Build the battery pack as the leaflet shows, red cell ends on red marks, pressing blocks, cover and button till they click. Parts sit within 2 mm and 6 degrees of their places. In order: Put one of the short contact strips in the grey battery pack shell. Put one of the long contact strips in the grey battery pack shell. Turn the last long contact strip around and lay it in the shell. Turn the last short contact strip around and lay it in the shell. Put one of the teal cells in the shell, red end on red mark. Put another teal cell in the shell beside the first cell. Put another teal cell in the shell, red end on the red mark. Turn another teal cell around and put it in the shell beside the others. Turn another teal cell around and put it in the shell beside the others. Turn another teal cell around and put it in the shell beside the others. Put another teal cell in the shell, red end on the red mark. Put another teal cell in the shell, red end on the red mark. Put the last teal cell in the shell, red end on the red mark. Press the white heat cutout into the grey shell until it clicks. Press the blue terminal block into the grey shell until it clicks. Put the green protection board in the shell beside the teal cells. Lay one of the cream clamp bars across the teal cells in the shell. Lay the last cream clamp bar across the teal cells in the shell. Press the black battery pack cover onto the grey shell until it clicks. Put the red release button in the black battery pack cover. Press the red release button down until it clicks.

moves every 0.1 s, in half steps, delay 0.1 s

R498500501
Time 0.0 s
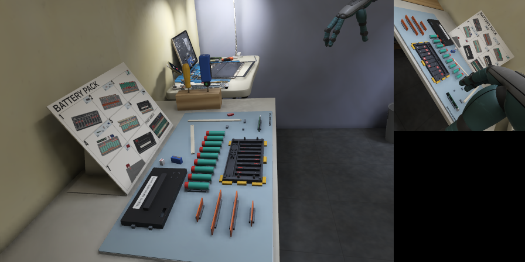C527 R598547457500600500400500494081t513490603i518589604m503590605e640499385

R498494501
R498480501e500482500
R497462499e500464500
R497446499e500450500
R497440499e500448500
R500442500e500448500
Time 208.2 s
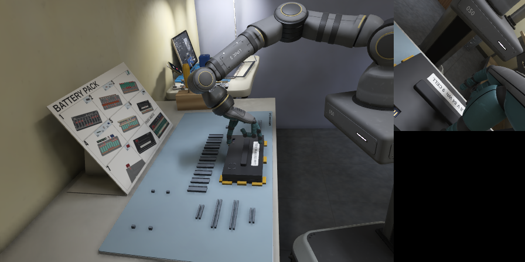C527 R521604436499600500599501484045t513499603i513576601m505537562e561531469

R496506624502476499500t500511487i500490490
R496506629502474499500t500511491i501491496
R496506629502474499500t500508496i500497499
R497506631500474500500t500503499i500496500
R496506629500474500500t500502500i500499500
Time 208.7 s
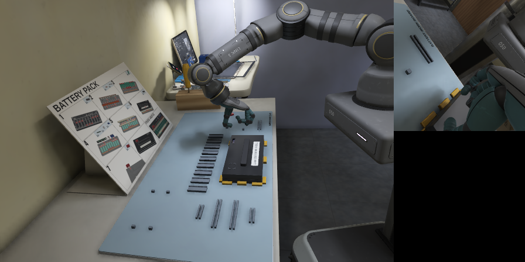C527 R520606464500600500600500503024t513514591i513565592m505537562e565532476

R496504629502474499500t500502499i500497499m500500499
R496504629502474499500t500501500i500499500m500500501
R496506629502474499500i500498500m500500501
R497506631500474500500t500502499i500496499m500500499
R496506629501474502500t500499500i500499500m500500499
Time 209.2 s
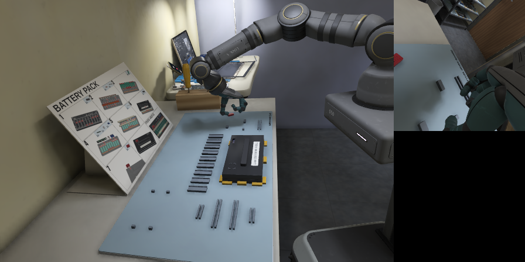C527 R519607492501600499597500522021t513515591i514561591m505537563e567534479

R496512622503474501500t500501500i500501500m500500499
R495518607503474501500m500500501
R496526574503476501500i500502500
R496526540501482502500
R497520515
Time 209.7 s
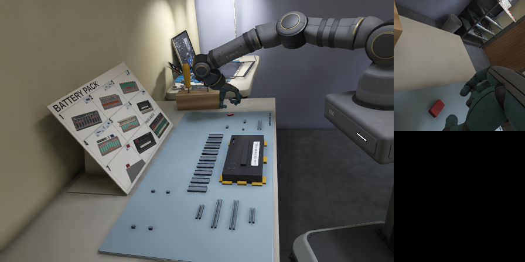C527 R519611512501600499592500539021t513516591i514562591m505537562e567540480

hold
R497504499502498499500
hold
R499500498
R500500500500502500500
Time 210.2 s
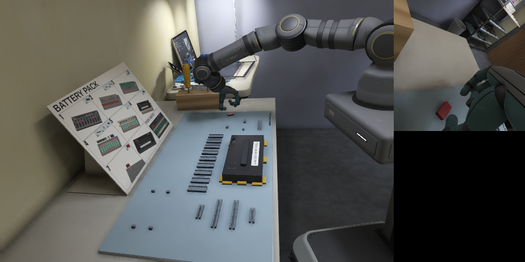C527 R518612513501600500591499541021t513516591i514563591m505537563e567541480

R500510500500512500500
R500520500498522501500
R500528500500520500500
R500530500
R500526500
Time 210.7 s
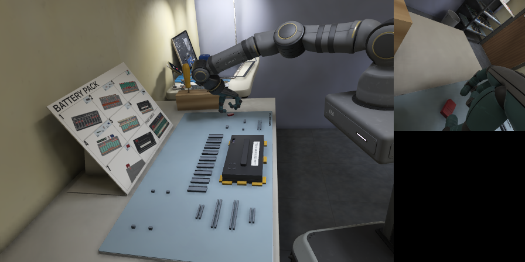C527 R518616513501600500595499531021t513516591i514563591m505537563e565547477

R500520500t501503500i500497500
Rt501505500i500495500
hold
R500502500i501495500
Rt500502500i500495500
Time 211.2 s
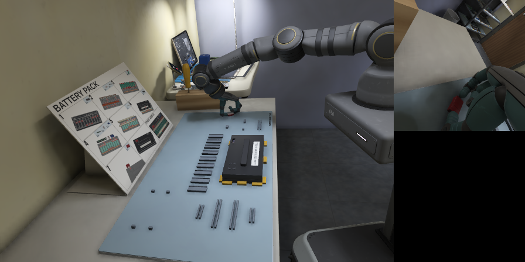C527 R518619513501600500595499531014t514521591i514558591m505537563e564549477

R500500500
Ri500501500
Rt500500499i500498499m500500499
Rt500503498i501496498m500500497
Rt500505498i501493497
Rm500500497
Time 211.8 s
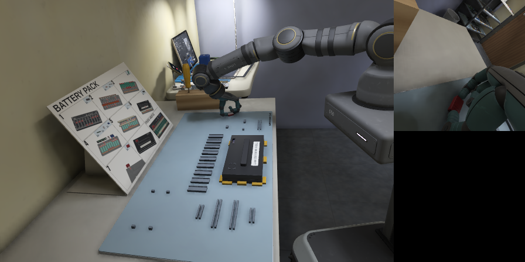C527 R518619513501600500595499531011t514522590i515555591m505537561e564549477

Rt501506498i501493498m500500497
hold
Rm500500497
hold
hold
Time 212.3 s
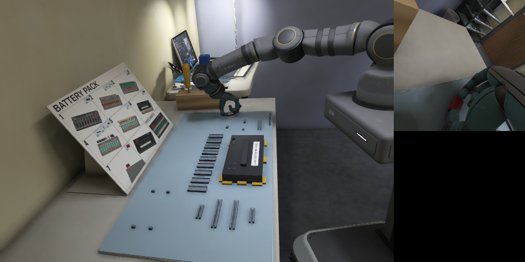C527 R518619513501600500595499531010t514523590i514555592m505537556e564549477

Rm500500498
hold
R499502498
Ri501492497m500501498
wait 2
R500486500
R500470496
R498444479501494502500
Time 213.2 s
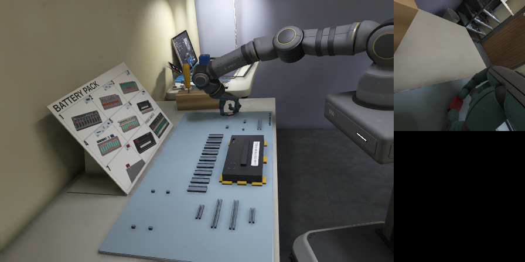C527 R518617513501600500595499531011t515523591i514555592m505538553e564548477

R496430450501486502500
R494442415501476502500e524422519
R492466387502468499500
R488488371502464499500
R487496364502462499500
